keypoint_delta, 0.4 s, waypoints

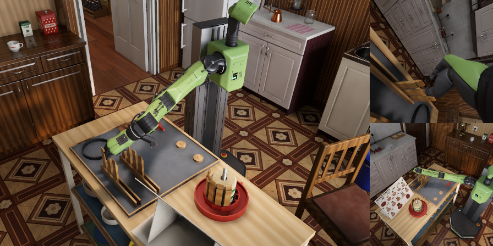R -264 917 1006, -40 84 37, -74 -5 -67, 15, tips 15 26 124, 16 68 125, 7 44 74, -10 40 66. Base. Camera 1093, 2 59 80, 100 -3 0

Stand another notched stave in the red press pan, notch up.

R501547497503499502509500509t500500500i500500500m500500500r500500500 B500500500
